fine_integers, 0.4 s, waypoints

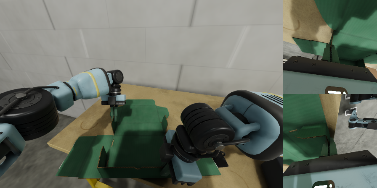R 379 -71 841, 0 26 -97, -100 0 -1, 2. L 597 135 838, -48 0 -87, 0 -100 0, 4. Base. Camera 244 0 1197, 86 0 -52, 0 -100 0
37928,-7115,84067,-20859,20745,2687,248,59722,13484,83848,30386,-64,-7849,354,0,0,0

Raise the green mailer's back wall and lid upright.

37963,-7032,83956,-20866,20734,2677,0,59328,13497,84117,30692,-6,-6797,43,46,-39,-4
